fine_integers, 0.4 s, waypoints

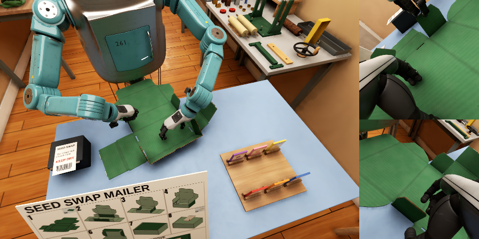R 423 -167 73, -17 -18 -97, -14 98 -15, 36, tips 16 12 112, 16 82 113, 6 44 74. L 533 3 16, -4 -1 -100, 0 100 -1, 75, tips 16 -1 124, 21 -90 126, 5 -91 124. Base. Camera 887 -162 667, -50 28 -82, 49 87 0
42327,-16712,7280,1825,-29460,2471,3566,1555,1214,11156,1556,8199,11286,598,4361,7432,53322,307,1625,24,-30991,136,7465,1594,-91,12382,2126,-9028,12570,466,-9086,12387,0,0,0

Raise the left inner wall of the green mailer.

48829,-24745,7678,3837,-30502,-112,3569,1535,1128,11150,1559,8196,11291,616,4319,7498,53197,702,152,17,-30862,-16,7311,1523,-368,12441,2111,-9030,12557,408,-9117,12514,21,3,2
